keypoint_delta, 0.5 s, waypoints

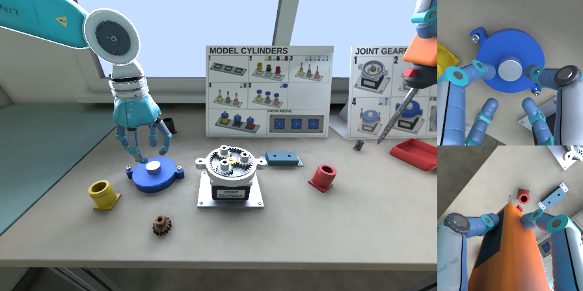R 243 -4 209, 0 100 0, 1 0 100, 35, tips 0 -24 122, 23 0 122, 0 24 122, -25 0 122. L -159 225 301, 0 100 -1, 1 1 100, 45, tips 0 29 123, 30 0 123, 0 -29 123, -29 0 123. Base. Head 0 35. Camera 1160, 0 58 82, 100 0 0

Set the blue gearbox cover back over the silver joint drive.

R500499500500500515500500485t500527485i465499477m500464476r537499475 L501534501499500499498500499t500500500i500500500m500500500r499500499 E501500
